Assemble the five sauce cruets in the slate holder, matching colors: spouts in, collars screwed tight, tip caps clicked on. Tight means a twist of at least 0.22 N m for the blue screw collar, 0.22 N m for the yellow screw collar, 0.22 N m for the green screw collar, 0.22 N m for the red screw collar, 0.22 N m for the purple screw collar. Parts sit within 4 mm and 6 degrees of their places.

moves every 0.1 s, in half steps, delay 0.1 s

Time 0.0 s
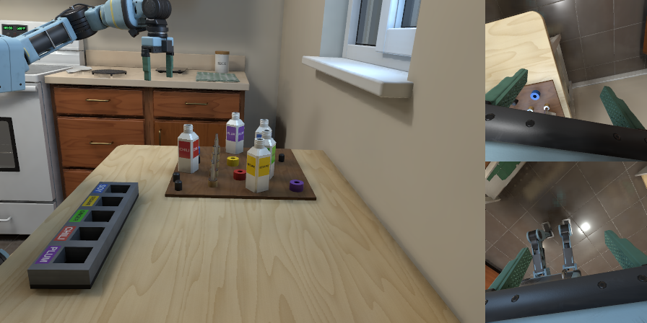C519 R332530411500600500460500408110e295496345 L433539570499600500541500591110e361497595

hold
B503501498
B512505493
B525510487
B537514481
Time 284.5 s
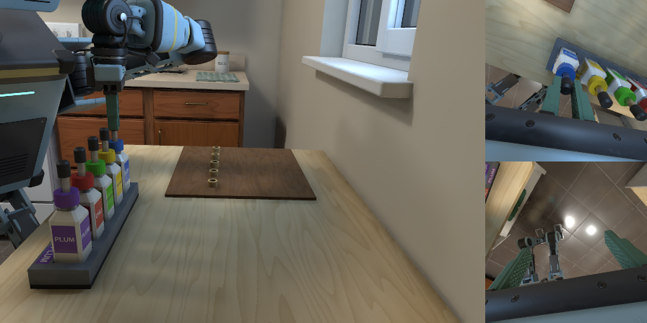C519 R368530363500600500440500420110e305508330 L436550445499600501523501403017e471508512

hold
L500504500
L500506500500500500513
L500506500
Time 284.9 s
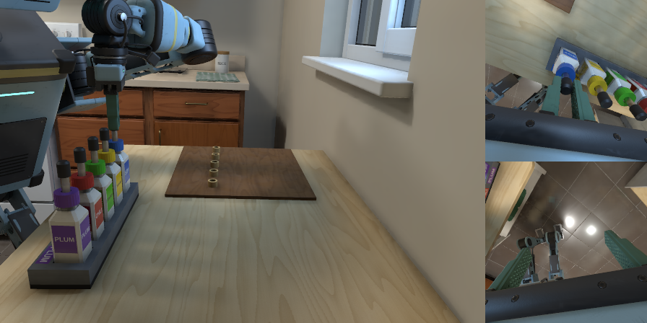C519 R368530363500600500440500420110e305508330 L436551445499600501523501403017e471508512

hold
hold
hold
hold
L500484500
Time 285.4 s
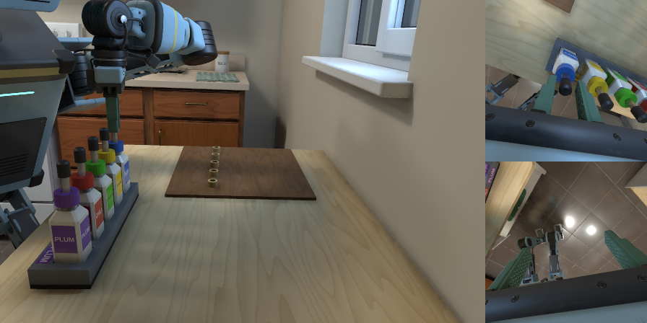C519 R368530363500600500440500420110e305508330 L436551445499600501523501403030e471508512

L500464500
L498440501
L497424505e486460499
L492416512e483454504
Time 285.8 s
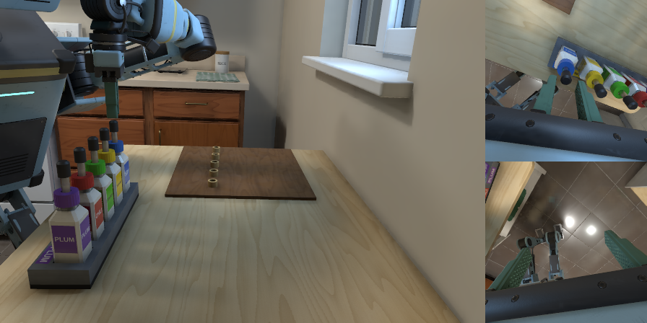C519 R368530363500600500440500420110e305508330 L436542445499600500523501403030e470505512

L485422520500500500540e484460508
L483448524500500500540
L483476524502500499540
L490492516500500500530
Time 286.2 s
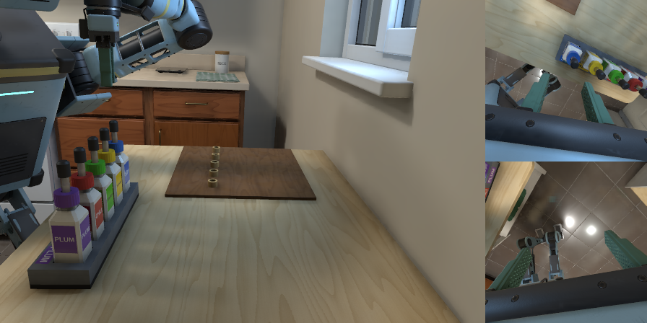C519 R368530363500600500440500420110e305508330 L433528449500600500523500403057e467497514

hold
hold
hold
hold
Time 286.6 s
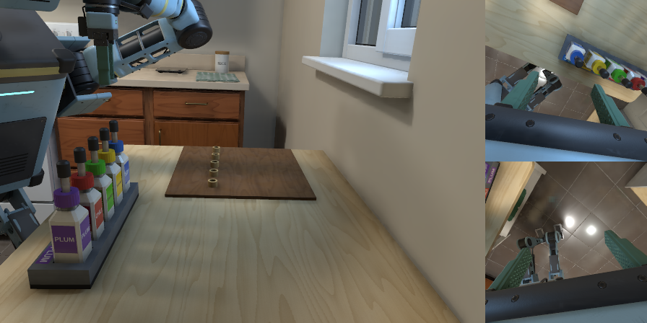C519 R368530363500600500440500420110e305508330 L432527451500600500523500403079e467496515

hold
hold
hold
hold
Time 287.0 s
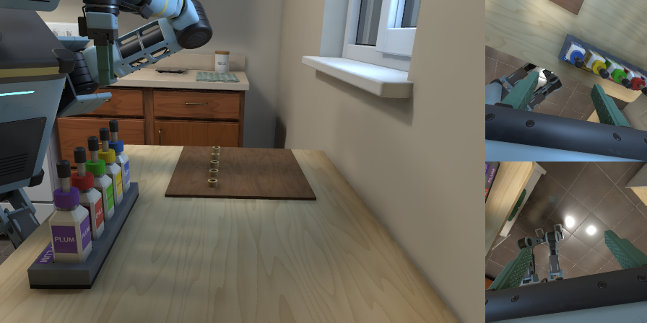C519 R368530363500600500440500420110e305508330 L432527451500600500523500403079e467496515

hold
hold
hold
hold
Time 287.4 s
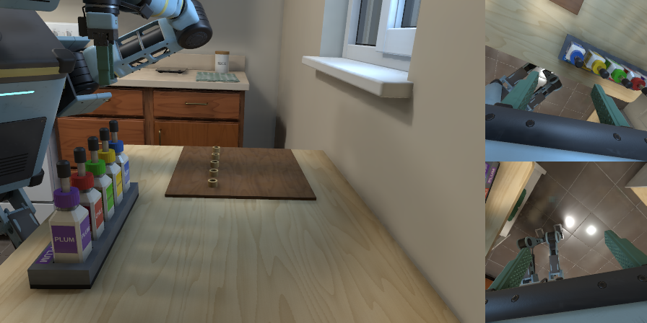C519 R368530363500600500440500420110e305508330 L432527451500600500523500403079e467496515

done
